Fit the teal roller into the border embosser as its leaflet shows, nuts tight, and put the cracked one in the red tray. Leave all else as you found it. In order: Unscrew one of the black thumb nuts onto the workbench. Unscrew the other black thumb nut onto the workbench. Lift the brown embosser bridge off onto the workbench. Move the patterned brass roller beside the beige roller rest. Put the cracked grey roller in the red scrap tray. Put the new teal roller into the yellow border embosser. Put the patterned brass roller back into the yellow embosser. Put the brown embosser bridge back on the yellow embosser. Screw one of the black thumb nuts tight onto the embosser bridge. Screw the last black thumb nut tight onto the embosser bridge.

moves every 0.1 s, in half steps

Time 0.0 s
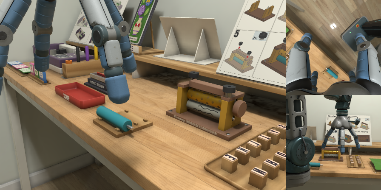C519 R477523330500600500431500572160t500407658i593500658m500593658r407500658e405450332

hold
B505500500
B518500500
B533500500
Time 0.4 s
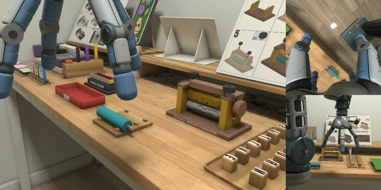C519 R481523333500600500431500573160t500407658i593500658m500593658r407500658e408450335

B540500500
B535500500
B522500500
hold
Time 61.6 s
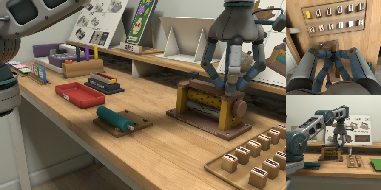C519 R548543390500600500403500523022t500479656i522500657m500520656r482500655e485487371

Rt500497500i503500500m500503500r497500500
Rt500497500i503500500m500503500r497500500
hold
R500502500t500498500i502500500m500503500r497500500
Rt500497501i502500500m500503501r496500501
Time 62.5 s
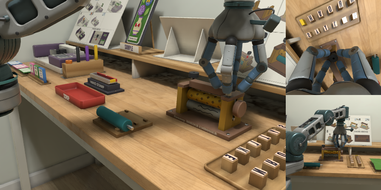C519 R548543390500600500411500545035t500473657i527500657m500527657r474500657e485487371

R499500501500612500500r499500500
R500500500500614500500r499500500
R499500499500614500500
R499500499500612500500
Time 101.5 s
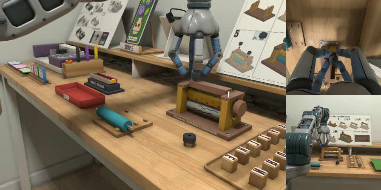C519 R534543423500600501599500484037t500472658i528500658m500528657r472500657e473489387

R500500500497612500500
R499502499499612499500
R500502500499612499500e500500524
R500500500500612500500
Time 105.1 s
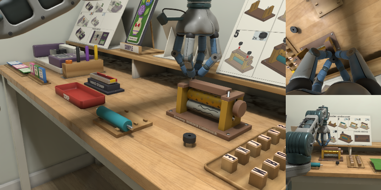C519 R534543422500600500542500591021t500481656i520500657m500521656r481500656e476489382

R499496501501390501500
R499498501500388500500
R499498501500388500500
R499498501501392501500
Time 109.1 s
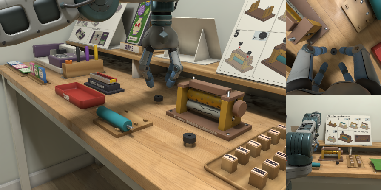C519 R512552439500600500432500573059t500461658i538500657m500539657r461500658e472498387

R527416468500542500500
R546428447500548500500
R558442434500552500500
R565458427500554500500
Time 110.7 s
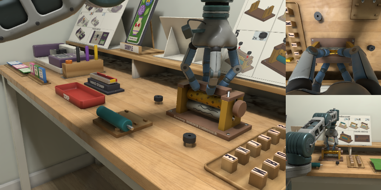C519 R541549406499600500509500600038t500472658i529500658m500529658r471500658e481492371

Rt500501500i492500500m500492500
Rt500505497i493500497m500492497r508500496
Rt500511493i485500492m500484491r517500491
Rt500516492i479500488m500478488r522500487
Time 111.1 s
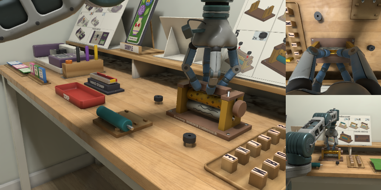C519 R541549406499600500508500600034t500474657i526500657m500527657r473500657e481492371

Rm500479489
Rt500514494i481500491r521500490
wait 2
R500486500
R500474500
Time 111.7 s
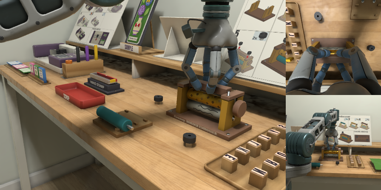C519 R541548406499600500508500600033t500474657i526500657m500527657r473500657e481491371

R499466501
R499462501
R494452503
R488446508
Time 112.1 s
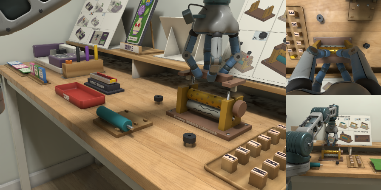C519 R540540406499600501508499600033t500474657i526500657m500527657r473500657e479482374

R464450521
R438460535499500499500
R418474544
R410486547
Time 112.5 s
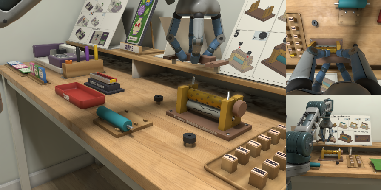C519 R529531413501600500509500600033t500474657i526500657m500527657r473500657e471476374

R407498553
R406506552
R409518549e452508502
R411528549e449518505
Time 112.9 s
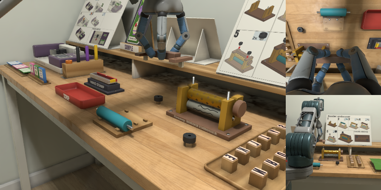C519 R509532424501600500509500600033t500474657i526500657m500527657r473500657e461477374

R424546541e462534506
R440560532
R468580517
R489590506
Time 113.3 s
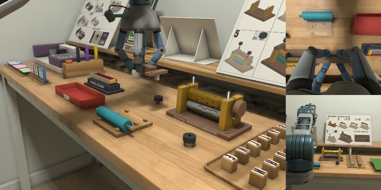C519 R497544431501600500508500600033t500474657i526500657m500527657r473500657e455489375

R500594500
R500586500
R499566499
R499546499
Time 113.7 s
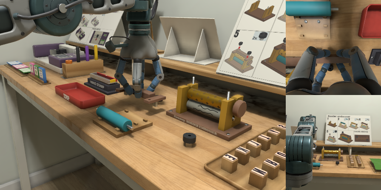C519 R497562431500600500508500600033t500474657i526500657m500527657r473500657e456506375

R500528500
R500518500t500510496i486499494m499484493r516499493
R500508500t500503499i495500498m500495498r505500498
Rt500499500i501500500m500501500r499500500
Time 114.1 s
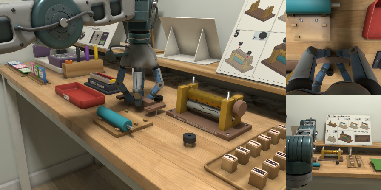C519 R497566431500600500509500600034t500474657i526500657m500527657r473500657e456510375

Rt500497500i503500500m500503500r497500500
Rt500495500i505500500m500505500r495500500
Rt500489500i511500500m500510500r490500500
Rt500489500i511500500m500511500r490500500
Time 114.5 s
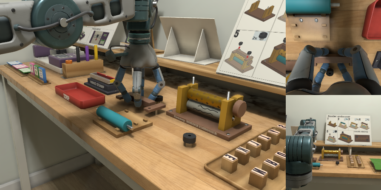C519 R497566431500600500508500600051t500465657i534500657m500535657r465500657e456510375

Rt500494500i507500500m500506500r494500500
Ri502500500r499500500
Rm500499500
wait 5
R500502500
hold
hold
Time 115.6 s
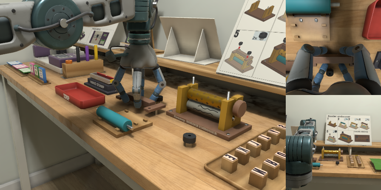C519 R497567431500600500508500600058t500461657i538500657m500538657r462500657e456510375

hold
R500478500
R501456499t500497500i503500500m500503500r497500500
R507430495
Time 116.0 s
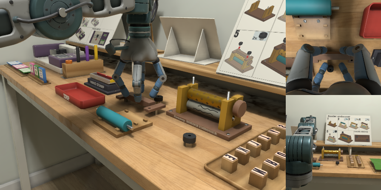C519 R497560431500600500508500600060t500460657i540500657m500539657r461500657e456506375

R517414491r497500500
R539414479
R561426466
R578444457
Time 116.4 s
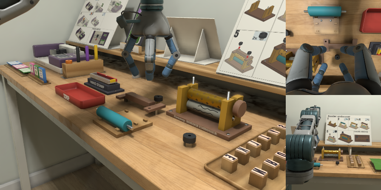C519 R507543425500600500508500600064t500458657i541500657m500541657r459500657e460489373

R584456453
R589468451
R593478450
R594490448
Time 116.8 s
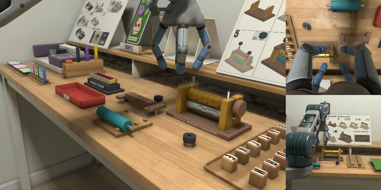C519 R526537415499600500508500600064t500458657i541500657m500541657r459500657e469480372

R593500450
R579516459
R558532469
R533550482
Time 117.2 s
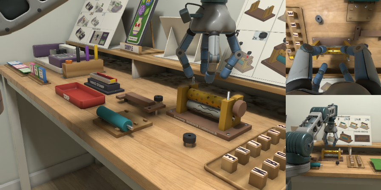C519 R540542407499600500508500600064t500458657i541500657m500541657r459500657e478483373

R515564492
R504560498
R500550500
R500536500
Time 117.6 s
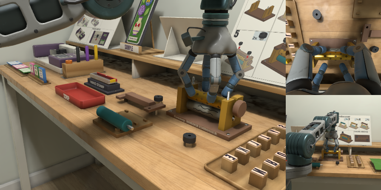C519 R541554406500600500508500600064t500458657i541500657m500541657r459500657e481497371

R500528500
R499516501
hold
hold
Rt500505500i495500500m500495500r506500500
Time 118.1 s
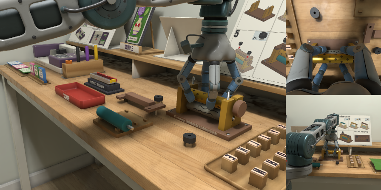C519 R541557406500600500509500600064t500458657i541500657m500541657r459500657e482501370

Rt500511500i489500500m500489500r512500500
Rt500511500i489500500m500489500r512500500
Rt500511500i489500500m500489500r512500500
Rt500500501i495500500m500498500r501500500
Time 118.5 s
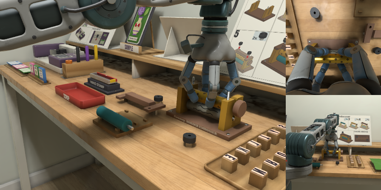C519 R541557406500600500509500600045t500468658i532500658m500532658r468500658e482501370

R500500500t500505498i493500497m500492497r509500496
Rt500511495i484500493m500483493r518500492
Rt500515493i478500490m500477490r524500489
Rm500478490
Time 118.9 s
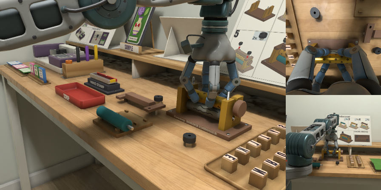C519 R541557406500600500508500600043t500469657i531500657m500531657r469500657e482501370

Ri480500491
hold
hold
R500482500
R500464500
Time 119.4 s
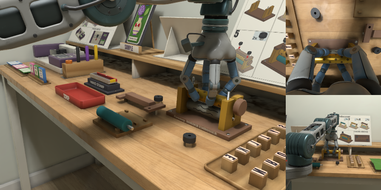C519 R541556406500600500508500600042t500470657i530500657m500530657r470500657e482499370

R500448500
R500440500
R500428500
R493422502
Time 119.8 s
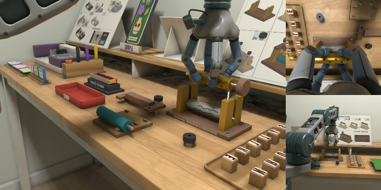C519 R541542406500600501509500600042t500470657i530500657m500530657r470500657e480487372

R470436500
R446460499
R425486496
R407506498
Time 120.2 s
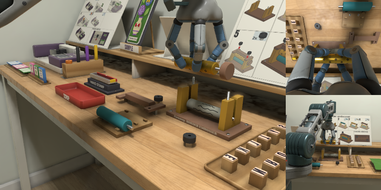C519 R528535406501600500509500600042t500470657i530500657m500530657r470500657e472479369

R398522498
R398530498
R402540500
R405544500
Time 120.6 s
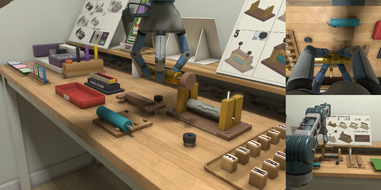C519 R508542406501600500509500600042t500470657i530500657m500530657r470500657e459486360

R411546499
R421544500
R442540501
R463534501
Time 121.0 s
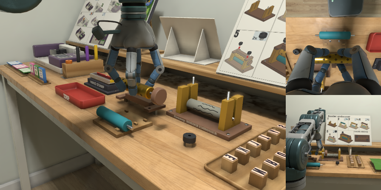C519 R493551406501600500508500600042t500470657i530500657m500530657r470500657e448494358

R482522499
R492510500
hold
R500500500
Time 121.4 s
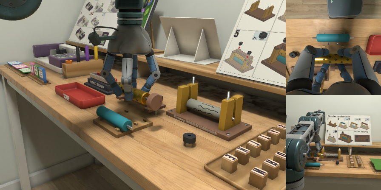C519 R492553406500600500509500600042t500470657i530500657m500530657r470500657e446497358

hold
hold
hold
R499514501
R500530500
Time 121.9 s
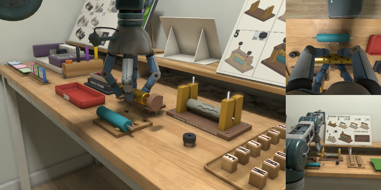C519 R492554406500600500508500600042t500470657i530500657m500530657r470500657e446498358

R500544500
R500546500t500512495m499479490
R500538500m499479490
R500526500m499479490
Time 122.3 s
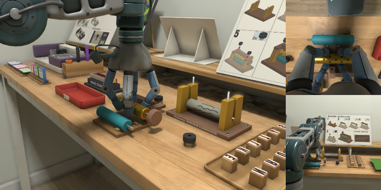C519 R492563406500600500508500600042t500470657i530500657m500530657r470500657e447507358

R499518499m499479490
R499514499t500510496i485500494m499484493r517500493
R500508500t500503499i495500498m500494498r506500498
Rt500499500i501500500m500501500r499500500
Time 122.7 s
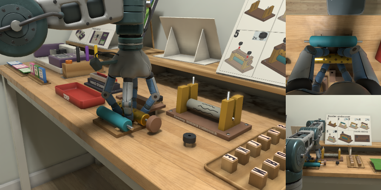C519 R492567406500600500508500600043t500469657i531500657m500531657r470500657e446510358

Rt500497500i503500500m500503500r497500500
Rt500495500i504500500m500505500r495500500
Rt500494500i506500500m500506500r493500500
Rt500495500i505500500m500505500
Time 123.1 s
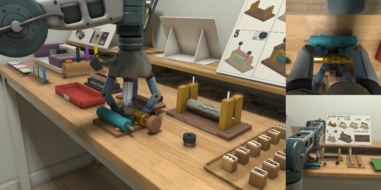C519 R492567406500600500509500600053t500464657i536500657m500535657r465500657e446511358

Rt500498500r497500500
Ri501500500
hold
hold
R500478500
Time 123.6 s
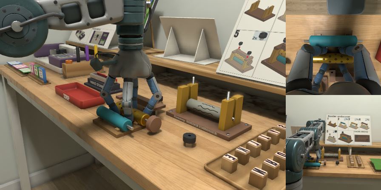C519 R492566406500600500508500600058t500461657i539500657m500538657r462500657e446511358

R503456500t500497500i503500500m500503500r497500500
R518432501
R537422501
R561422502
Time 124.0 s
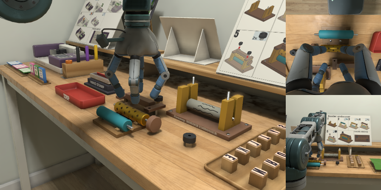C519 R497552406500600500508500600064t500459657i541500657m500541657r459500657e450498358

R579430500
R593442502
R599452502
R603460503
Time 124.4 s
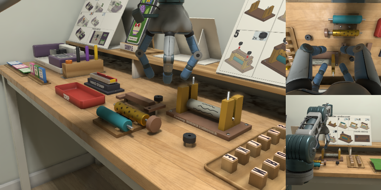C519 R517540406499600500508500600064t500458657i541500657m500541657r459500657e463484362

R608468501
R605486501
R596504502
R569532501
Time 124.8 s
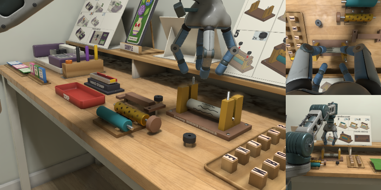C519 R537539406499600500508500600064t500458657i541500657m500541657r459500657e476480371

R540558501
R518578498
R507588498
R501578501
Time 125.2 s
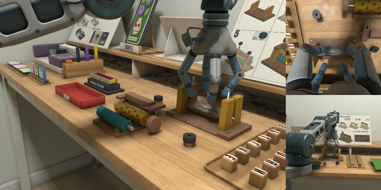C519 R541555406500600500508500600064t500458657i541500657m500541657r459500657e482497371

R500558500
R500540500
R500528500
R500514500
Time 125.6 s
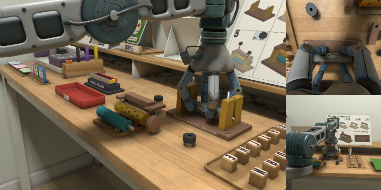C519 R541563406500600500508500600064t500458657i541500657m500541657r459500657e483507370

hold
hold
R500500500t500505500i495500500m500495500r506500500
Rt500511500i488500500m500488500r512500500
Rt500511500r512500500
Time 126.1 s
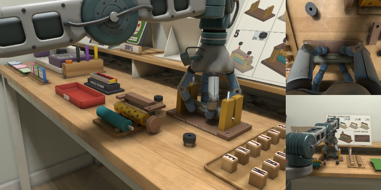C519 R541563406500600500508500600054t500463657i537500657m500537657r464500658e483507370

Rt500511500i488500500m500488500r512500500
Rt500499500i497500500m500499500r501500500
R500502500t500505497i491500496m500491496r509500495
Rt500510495i483500492m500482492r518500491
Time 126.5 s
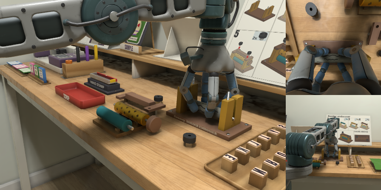C519 R541563406500600500509500600046t500467658i532500658m500532658r468500659e483507370

Rt500515494i478500489m500477489r524500489
Rr522500490
Rt500513495
Ri479500491
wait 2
R500480500
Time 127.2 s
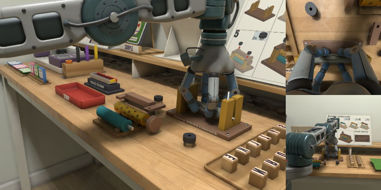C519 R541564406500600500508500600042t500469656i530500657m500530657r470500657e483507370

R500458500
R499434501
R499420501
R500410500
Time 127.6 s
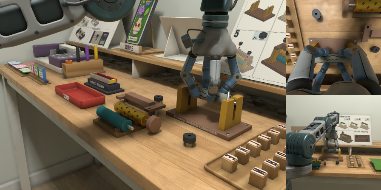C519 R541552406500600500508500600042t500469656i530500657m500530657r470500657e482495371

R499412501
R481426509
R460444520
R435462532
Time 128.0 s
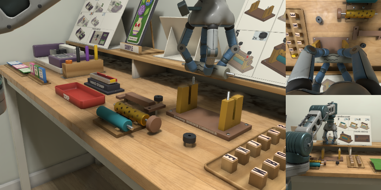C519 R537536408500600500508500600042t500469656i530500657m500530657r470500657e476480374

R414476543
R403486546
R399494548
R400502549
